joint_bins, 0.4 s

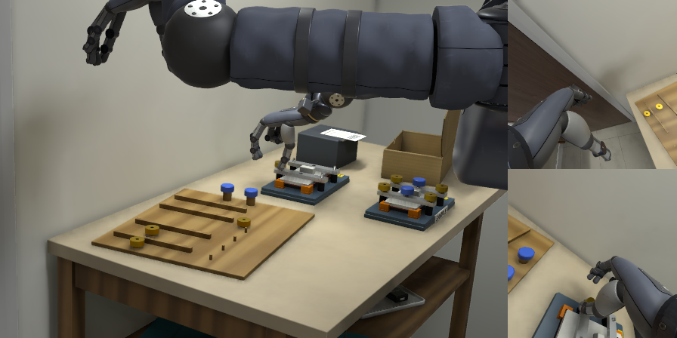R joints 25 74 -47 78 53 -21 32, 554 -569 68, 20 -4 -98, 96 -20 20, 45, tips 17 13 125, 24 74 126, 6 74 126, -10 41 66, -21 39 59. L joints 86 13 -67 86 49 -97 62, 609 -3 358, 0 0 -100, -100 0 0, 96, tips 15 12 123, 21 -106 124, 4 -106 125, -13 -107 122, -28 -104 102. Torso joints 751. Base. Camera 72 1142 578, 28 -92 -29, -95 -30 6

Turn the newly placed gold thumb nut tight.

146 122 118 97 188 133 61 95 127 129 128 128 128 128 128 128 128 128 128 128 128 128 128 128 129 128 131 128 127 129 255 128 128 128 128 128 128 128 128 128 128 128 128 128 128 128 128 128 128 128
